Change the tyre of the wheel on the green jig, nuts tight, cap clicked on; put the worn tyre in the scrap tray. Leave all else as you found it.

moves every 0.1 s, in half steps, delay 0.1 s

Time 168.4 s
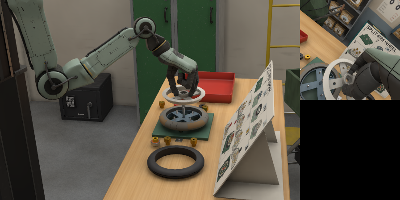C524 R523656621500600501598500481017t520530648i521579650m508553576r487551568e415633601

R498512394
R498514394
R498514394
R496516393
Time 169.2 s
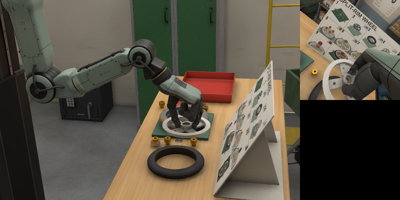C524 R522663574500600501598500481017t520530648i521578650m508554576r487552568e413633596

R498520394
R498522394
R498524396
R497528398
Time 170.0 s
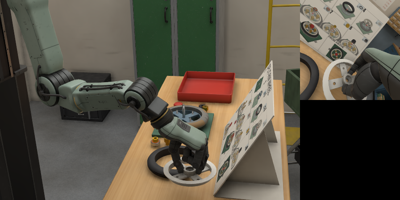C524 R521677531500600501598500481017t520530648i521578650m508554576r487552568e423631584

R500560502
R499542504
R499524504
R500510502t502523494i503479493r500500499
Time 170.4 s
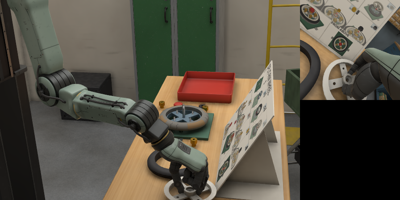C524 R521691530500600500598500481017t520530648i521578650m508554576r487552568e423631584

Rt501515497i502486496m500501499
Rt501512497i502489497
Rt500511497i501490497
Rt500506499i500494499
Rt500501500i500499500m500499501
Rt500500501i501500500
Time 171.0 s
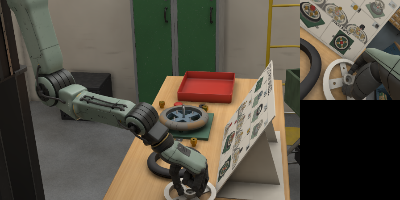C524 R521692530500600500598500481019t520528649i520580650m508554575r487552567e423631584

Rt500499500i500501500
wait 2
Rt500496500i499504500
Rt500494500i499509500m500499506r500498505
Ri499510499m500500507r500496508
Rt500498500i500505499m500501508r500497509
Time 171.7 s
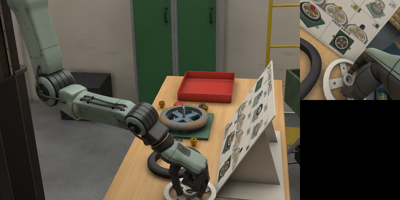C524 R521692530500600500598500481025t520525649i520584650m508553577r487552568e423631584

Rt500502500i500501500m500500507r500499507
Ri500498500m500499506r500500505
R500488500
R500466500m500500502r500500502
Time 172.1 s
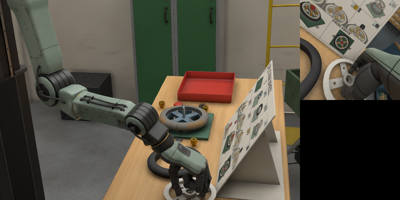C524 R521692530500600500598500481028t520524649i519589650m508553587r487549578e423631584

R498446508i500499500
R496436522500500498500m500500501
R493442546
R490458575500500498500
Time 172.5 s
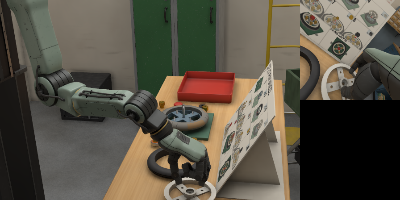C524 R520682532501600500598499481027t520524649i519588650m508552589r487549580e421631586

R485470597499500496500
R484478605
R484482607500502498500
R484484605500502498500
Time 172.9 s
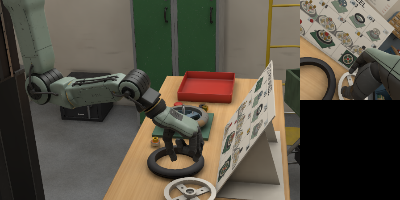C524 R518674551503600499598496480027t520524649i519588650m508552589r487549580e411633595

R484486603501500496500
R486486603
R486486605503500496500
R484488605501500496500
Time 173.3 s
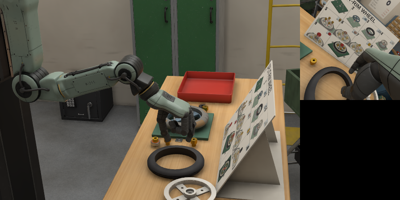C524 R514670574505600498598494479027t520524649i519588650m508552589r487549580e400633600

R484490603
R485492599500500498500
R486492595
R486494595502500498500
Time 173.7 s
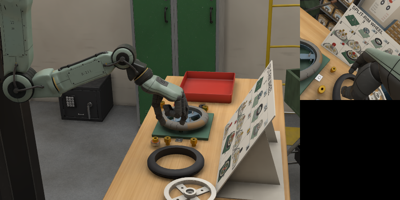C524 R511668597508600497597492479027t520524649i519588650m508552589r487549580e392632598

R486492595503500496500
R486494595501500496500
R486496595
R487498599500500498500
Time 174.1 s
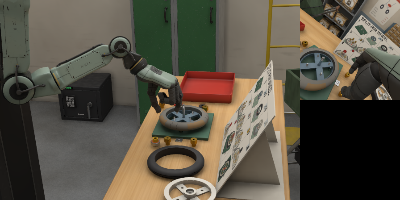C524 R507666618511599497597489478027t520524649i519588650m508552589r487549580e392632594

R487502601501500496500
R487524587
R490550565502500498500
R495564538
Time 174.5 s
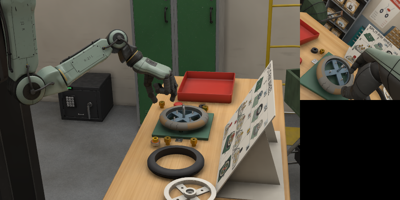C524 R504668639513599496597486478027t520524649i519588650m508552589r487549580e398633594

R498568512
R500556500
R500538498
R500518498
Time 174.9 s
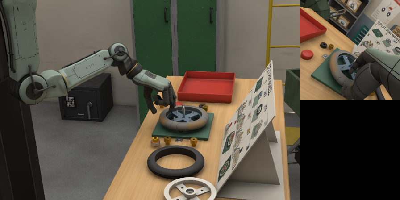C524 R504682644514599497596486478027t520524649i519588650m508552589r487549580e399633594

hold
R500500500
R500500500
Rt500501500
Rt499504500i500496500
Rt499505500
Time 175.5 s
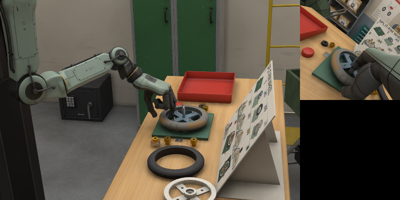C524 R504684644514599498597486478026t520525649i519588650m508552589r487549580e399633593

Ri500496500
Rt500504500i500496500
Rt500504500i500496500
Rt500504500i500496500
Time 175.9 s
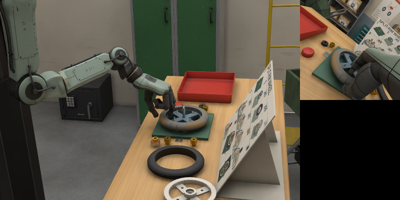C524 R504684644514599498597486478018t519530649i520583650m508552589r487549580e399633593

Rt500504500i500496500
Rt500504500i500495500
Rt500504500
Rt500504500i501495500
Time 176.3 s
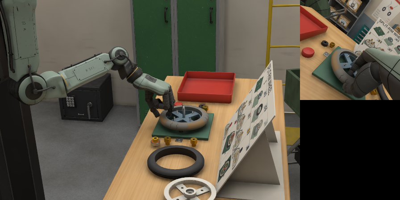C524 R504684644514599497597486478011t519535649i520578650m508552589r487549580e399633593

Rt500505500i501495500
Rt500499500i500498500
Rt500504499i500496499r500500499
Rt501509497i501492497m500500497r500500497
Rt501514496i502488496m500500496r500500496
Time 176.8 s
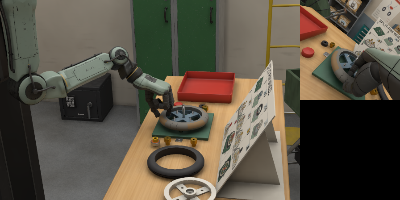C524 R504684644514599497597486478009t519536649i521575650m508552589r487549579e399633593

R500498500
R500484500498498500500i502488497m500500496r500500497
R500464500t501513497m500500496r500500497
R500446502m500500496r500500497
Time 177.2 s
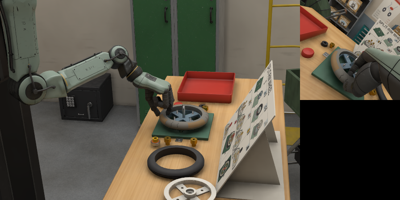C524 R504682643513599497597486479007t519538648i521575650m508552584r487549575e399633593

R500436502m500500496r500500497
R502422500m500500496r500501497
R504410503500496500500
R516434532500484500500m500500497r500501497
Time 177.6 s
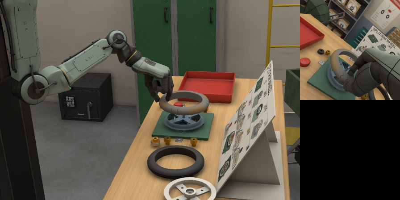C524 R504666644514599497597486479007t519538649i521575650m508553579r487549571e400633594

R534470568500470500500
R546498588500466500500t502512497m500501498r500501498
R550510591500468500500
R548516591500470500500m500501499r500502499
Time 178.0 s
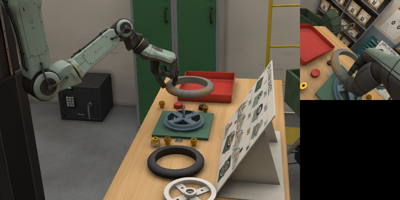C524 R511660658514599500599486500007t519538649i521575650m508553577r487550568e408633601

R546518588500472498500
R546520588502472498500
R546522590502472498500
R546524590502474498500
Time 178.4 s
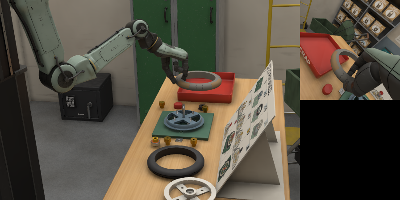C524 R522664678513599502597487521007t519538649i521575650m508554576r487552568e420631611

R546526588502474500500
R547528586502472500500
R545528586502470498500
R539530575502470498500
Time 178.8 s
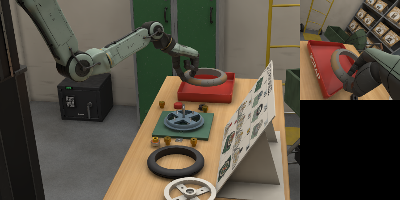C524 R532670698512599504591487540007t519538649i521576650m508554576r487552568e432627622

R529528559502470498500
R518520534502480498500
hold
R500500500
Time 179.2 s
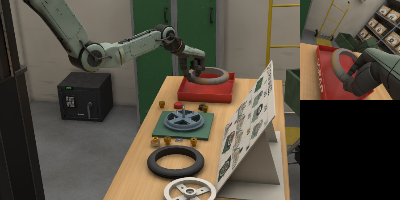C524 R537675709511599506582487556007t519538649i521576650m508554576r487552568e442621629

hold
R498502500
R500520500502500500500
R502540500
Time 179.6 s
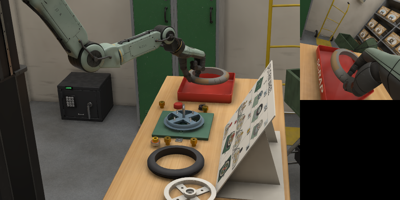C524 R537676709512599507582486555007t519538649i521575650m508554576r487552568e442621629

R502548500502500498500
R500550498
R498540498
R500526500
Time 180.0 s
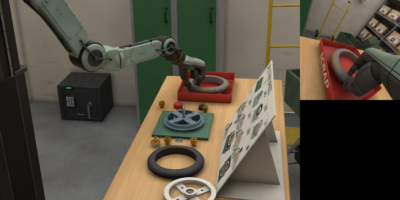C524 R537687708512599508582486555007t519538649i521576650m508554576r487552568e442621629

R500512500
hold
hold
R498502500t502507498i501492498
Rt500501500i500499500
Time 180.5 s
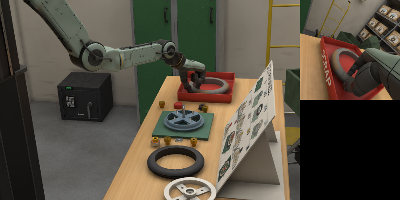C524 R537689709512599508582485555007t519538649i521575650m508554576r487552568e443621630

Rt500499500i500501500
hold
Rt500499500i500501500
Rt500499500
Rt500496500i499504500
Rt500491499i499508499m500499505r500498505
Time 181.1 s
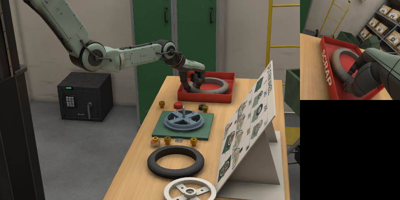C524 R537689709512599508582485555011t519536649i521578651m508554576r487552568e443621630

Rt500490500i499510500m500500507r500497508
Rt500492500i499507500m500501508r500497508
Rm499500507r500499506
Rm499499506r500500504
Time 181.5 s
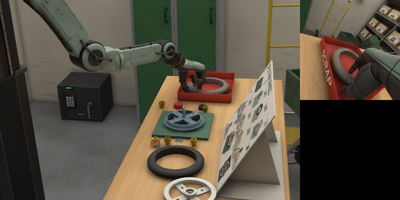C524 R537689709512599508582485555026t519526649i520588650m508554583r487549576e443621630

Rm500500503r500500503
Rm500500502
R500490500m500500502
R500466498r500500501
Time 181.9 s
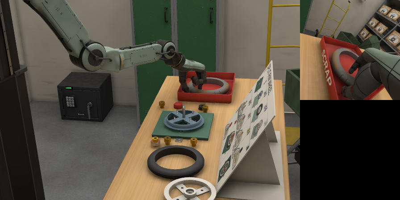C524 R537689709512599508582485555027t519525649i519588650m508553588r487549579e443621630

R498442491500502500500
R491426474500508500500
R483424452500514502500
R475436428500518502500
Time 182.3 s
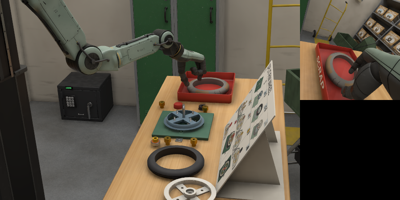C524 R536676705512599508584485552026t519525649i519588650m508552589r487549580e440623627

R470452411500520500500
R466466402498518500500
R465474398498518502500
R465482396498518502500
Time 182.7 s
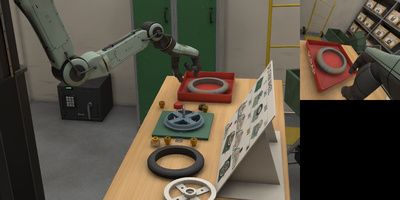C524 R529665685514599507591485540026t519525649i519588650m508552589r487549580e429629617

R465490396498516502500
R465494396500516502500
R465496396500516502500
R465500394498516500500
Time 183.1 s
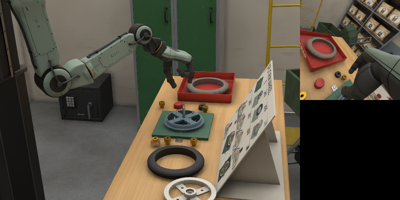C524 R523663665513599505594486529026t519525649i519588650m508552589r487549580e417632606

R465502394498516500500
R463506395498516502500
R465508396498518502500
R465510396498518500500
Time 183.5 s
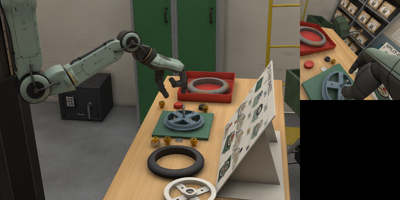C524 R514663640514599504598486517026t519525649i519588650m508552589r487549580e402633597

R465512396498516500500
R465514396498516502500
R473512419498512502500
R487508461498506500500
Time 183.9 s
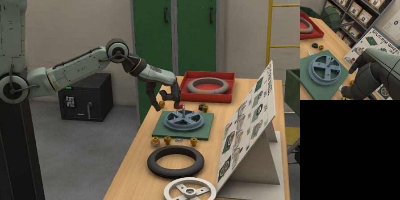C524 R507666617514599502599486505026t519525649i519588650m508552589r487549580e388632595

hold
hold
hold
R512502480498490502500
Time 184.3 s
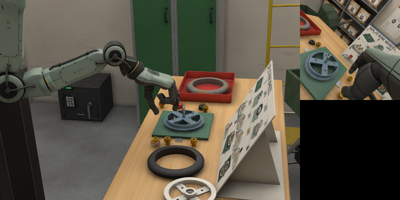C524 R506666615514599501599486504026t519525649i519588650m508552589r487549580e385631596

R524504458498478502500
R527506446500472500500
R525508442500472500500
R519510434500470500500
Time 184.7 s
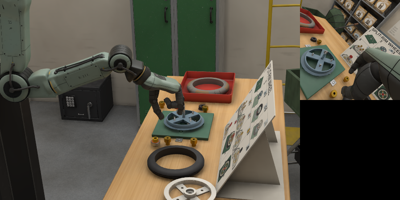C524 R510667606513599503597487520026t519525649i519588650m508552589r487549580e389632599

R512512429500468500500
R503516423500468500500
R495520418500468500500
R490524413498468500500
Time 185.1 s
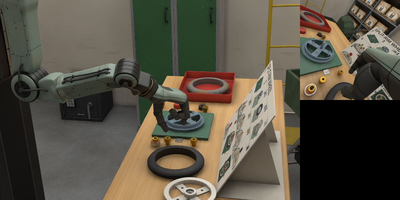C524 R512670590513599506589486542026t519525649i519588650m508552589r487549580e400633600

R484528411498468502500
R476530412500470502500
R472530413500470502500
R467530418498472502500
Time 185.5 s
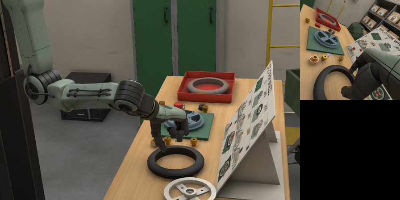C524 R508677571511599509577485562026t519525649i519588650m508552589r487549580e411633594

R468528425498476502500
R472522442498482502500
R485512471
hold
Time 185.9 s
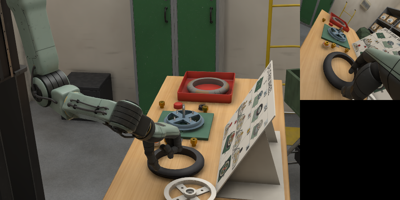C524 R502682556510599511566485574026t519525649i519588650m508552589r487549580e419631585

hold
R502500502500500502500
hold
R498506502
